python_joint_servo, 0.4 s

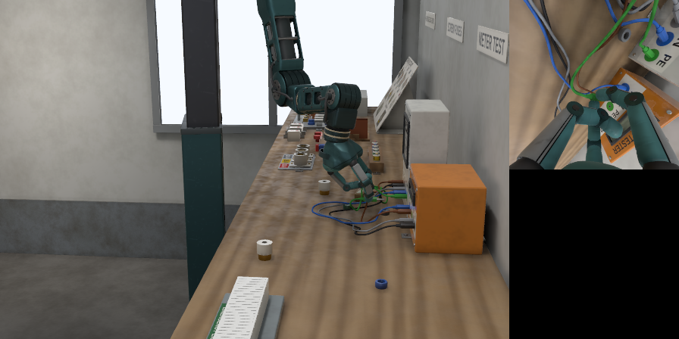R joints 69 14 86 -9 -105 -58, 269 -365 927, 49 -11 -87, 84 -20 50, 19, tips 0 29 105, 11 6 149, -11 6 150. Torso joints 841. Base. Camera -57 -1872 1398, 4 97 -25, 100 -5 -2
arm.servo_j([1.202, 0.237, 1.506, -0.149, -1.837, -1.006])
arm.gripper.move(0.019)
arm.move_thumb(0.000, 0.029, 0.105)
arm.move_index(0.011, 0.006, 0.149)
arm.move_middle(-0.011, 0.006, 0.150)
torso.move(0.841)
base.move(0.000, 0.000, 0.000)

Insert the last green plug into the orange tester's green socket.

arm.servo_j([1.210, 0.334, 1.346, -0.157, -1.773, -1.014])
arm.gripper.move(0.016)
arm.move_index(-0.008, -0.005, 0.136)
arm.move_middle(0.008, -0.005, 0.136)
